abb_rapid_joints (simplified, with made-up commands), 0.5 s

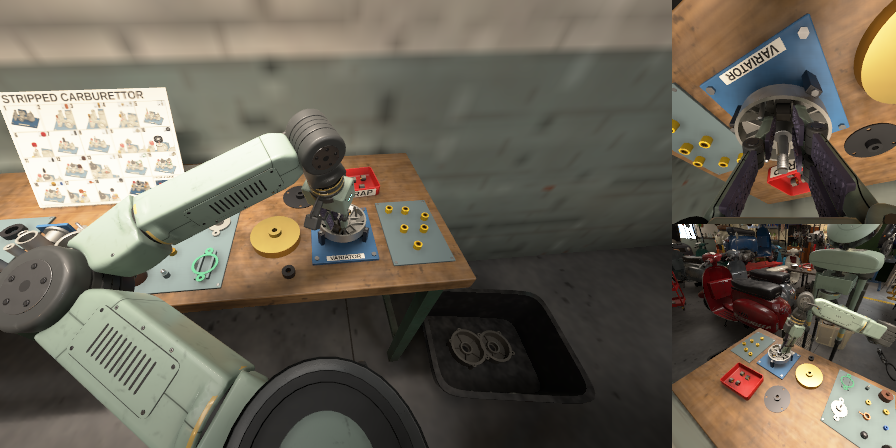R joints -64 94 67 131 84 90 141, 630 -47 79, 28 -16 -95, 49 87 0, 18. Torso joints 553. Base. Head -5 46. Camera 236 -7 483, 69 -6 -72, -9 -100 0
MoveAbsJ [-63.6,93.6,66.6,130.9,83.6,90.3,140.8], v10, fine, tool0;
g_MoveTo 18.4;
Set_torso [553.0];
Set_base [0.0,0.0,0.0];
Set_head [-5.2,46.4];

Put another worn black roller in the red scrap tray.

MoveAbsJ [-63.6,93.7,66.5,130.9,83.5,90.4,140.7], v10, fine, tool0;
g_MoveTo 10.7;
Set_base [0.1,0.0,0.0];
